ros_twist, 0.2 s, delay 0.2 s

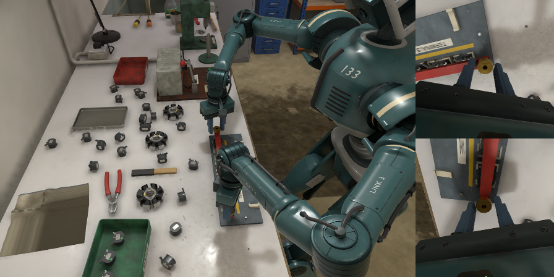R 406 -183 855, 1 -1 -100, 94 33 0, 35. L 406 171 856, 0 1 -100, 43 90 1, 36. Base. Camera 504 659 1568, -6 -74 -67, -100 8 -1

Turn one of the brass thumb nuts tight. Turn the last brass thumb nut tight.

right_twist: {linear: {x: -0.001, y: 0.005, z: -0.001}, angular: {x: 0.01, y: -0.01, z: 2.08}}
right_gripper: {position: 0.035}
left_twist: {linear: {x: 0.002, y: -0.001, z: -0.004}, angular: {x: 0.00, y: 0.01, z: 2.08}}
left_gripper: {position: 0.036}
cmd_vel: {linear: {x: 0.000, y: 0.000}, angular: {z: 0.00}}
